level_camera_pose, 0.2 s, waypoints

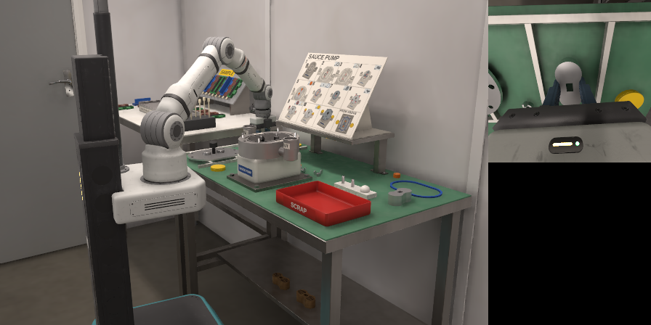R 74 503 2097, 0 100 0, 81 0 58, 33. Base. Camera 529, 0 27 96, 100 2 0
R519626774500600500581500558033 B500500500

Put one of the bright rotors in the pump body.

R519626774500600500581500558024
